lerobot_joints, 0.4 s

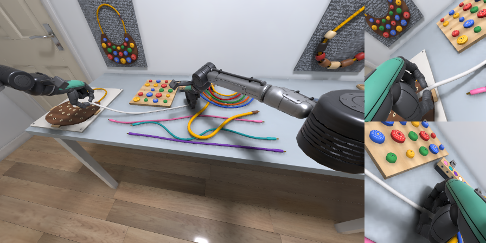R joints 103 0 -94 47 74 -51 28, 718 82 -2, 0 0 -100, 90 43 0, 3, tips 18 33 105, 18 60 107, 6 43 74, -10 40 65, -21 39 59. L joints 54 90 -36 98 81 -46 14, 584 483 77, 15 0 -99, -99 -2 -15, 0, tips 18 -36 109, 19 -55 108, 7 -45 63, -10 -43 56, -22 -42 51. Torso joints 125. Base. Head 10 27. Camera 217 16 379, 70 16 -69, 17 -98 -5
{"right_j1.pos": 103.4, "right_j2.pos": 0.2, "right_j3.pos": -94.5, "right_j4.pos": 46.7, "right_j5.pos": 73.9, "right_j6.pos": -50.5, "right_j7.pos": 28.0, "right_grip.pos": 4, "right_thumb_x.pos": 17.9, "right_thumb_y.pos": 33.4, "right_thumb_z.pos": 105.2, "right_index_x.pos": 18.3, "right_index_y.pos": 60.2, "right_index_z.pos": 106.5, "right_middle_x.pos": 6.2, "right_middle_y.pos": 43.3, "right_middle_z.pos": 73.5, "right_ring_x.pos": -9.9, "right_ring_y.pos": 40.1, "right_ring_z.pos": 65.3, "right_little_x.pos": -21.5, "right_little_y.pos": 38.9, "right_little_z.pos": 58.8, "left_j1.pos": 54.2, "left_j2.pos": 90.1, "left_j3.pos": -36.1, "left_j4.pos": 98.5, "left_j5.pos": 80.6, "left_j6.pos": -46.1, "left_j7.pos": 13.5, "left_grip.pos": 0, "left_thumb_x.pos": 18.4, "left_thumb_y.pos": -36.3, "left_thumb_z.pos": 108.6, "left_index_x.pos": 19.0, "left_index_y.pos": -55.3, "left_index_z.pos": 108.0, "left_middle_x.pos": 6.8, "left_middle_y.pos": -45.0, "left_middle_z.pos": 63.0, "left_ring_x.pos": -10.3, "left_ring_y.pos": -43.1, "left_ring_z.pos": 56.2, "left_little_x.pos": -22.1, "left_little_y.pos": -42.0, "left_little_z.pos": 51.2, "t1.pos": 124.7, "forward.pos": 0.0, "left.pos": 0.0, "turn_left.pos": 0.0, "pan.pos": 10.2, "tilt.pos": 27.2}

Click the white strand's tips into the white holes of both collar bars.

{"right_j1.pos": 102.6, "right_j2.pos": -0.2, "right_j3.pos": -94.6, "right_j4.pos": 45.8, "right_j5.pos": 73.6, "right_j6.pos": -49.8, "right_j7.pos": 27.7, "right_grip.pos": 9, "right_thumb_x.pos": 17.1, "right_thumb_y.pos": 30.1, "right_thumb_z.pos": 106.7, "right_index_x.pos": 17.3, "right_index_y.pos": 63.7, "right_index_z.pos": 107.6, "right_middle_x.pos": 5.9, "right_middle_y.pos": 43.4, "right_middle_z.pos": 73.3, "right_ring_x.pos": -9.9, "right_ring_y.pos": 40.2, "right_ring_z.pos": 65.9, "right_little_x.pos": -21.2, "right_little_y.pos": 39.0, "right_little_z.pos": 59.5, "left_j1.pos": 54.3, "left_j2.pos": 89.9, "left_j3.pos": -36.0, "left_j4.pos": 98.3, "left_j5.pos": 80.5, "left_j6.pos": -46.3, "left_j7.pos": 13.4, "left_grip.pos": 0, "left_thumb_x.pos": 21.4, "left_thumb_y.pos": -63.7, "left_thumb_z.pos": 86.0, "left_index_x.pos": 24.0, "left_index_y.pos": -32.0, "left_index_z.pos": 89.3, "left_middle_x.pos": 6.8, "left_middle_y.pos": -45.0, "left_middle_z.pos": 62.9, "left_ring_x.pos": -10.6, "left_ring_y.pos": -42.4, "left_ring_z.pos": 56.7, "left_little_x.pos": -21.8, "left_little_y.pos": -42.1, "left_little_z.pos": 51.3, "t1.pos": 124.6, "forward.pos": 0.0, "left.pos": 0.0, "turn_left.pos": 0.0, "pan.pos": 10.3, "tilt.pos": 27.2}
